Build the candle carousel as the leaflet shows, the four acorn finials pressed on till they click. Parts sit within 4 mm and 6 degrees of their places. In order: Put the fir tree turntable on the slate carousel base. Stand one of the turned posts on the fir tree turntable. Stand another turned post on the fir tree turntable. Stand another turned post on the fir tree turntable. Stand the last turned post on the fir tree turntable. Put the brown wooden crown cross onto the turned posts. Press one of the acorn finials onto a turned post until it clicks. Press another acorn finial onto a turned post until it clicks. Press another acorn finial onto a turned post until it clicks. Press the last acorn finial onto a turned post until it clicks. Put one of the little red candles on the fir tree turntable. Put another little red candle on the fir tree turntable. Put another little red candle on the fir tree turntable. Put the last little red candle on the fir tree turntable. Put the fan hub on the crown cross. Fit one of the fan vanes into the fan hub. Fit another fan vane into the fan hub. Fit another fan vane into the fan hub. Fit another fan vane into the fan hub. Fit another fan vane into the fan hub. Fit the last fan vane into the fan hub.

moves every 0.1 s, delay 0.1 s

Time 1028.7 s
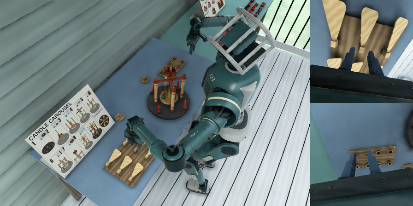C552 R564774572501600500455500411028e636726590 L473803406497600496584500446032e518723353

L500516499
L499511499500500500472
L500505500
hold
hold
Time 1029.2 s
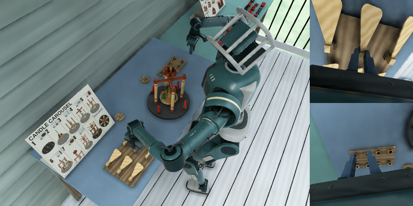C552 R564774572501600500455500411028e636726590 L472809405496600495584501446011e518725353

hold
L500494501
L501486501
L502479504500500500500
L505473509e500490501
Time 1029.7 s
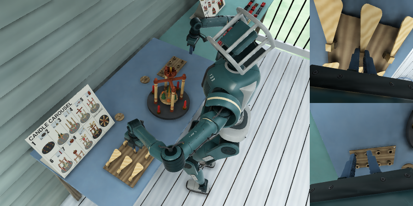C552 R564774572501600500454500411028e636726590 L473805405496600495584501446011e518724352

L510466520
L516461530
L520457536
L521456538
L521456539e486478521
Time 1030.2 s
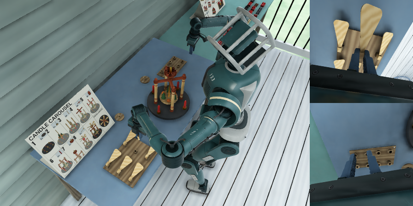C552 R564774572501600500454500411028e636726590 L480785420496600496584501446011e515716357

L521456539
L521455539
L522455539
L522455540
L521456540
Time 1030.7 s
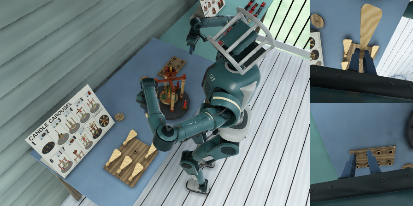C552 R564774572501600500454500411028e636726590 L491761441496600496584501446011e508703371

L521456539e494470536
L521456539e498468538
L521456540
L522457541
L523460542
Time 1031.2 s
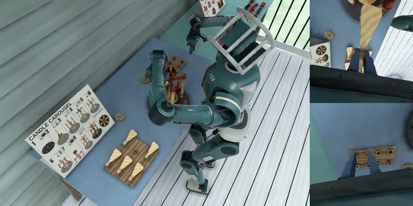C552 R564774572501600500455500411028e636726590 L503737462497600496584501446011e506688392

L524463544
L526469547500500499500e512477549
L527476550
L528490552
L528505551
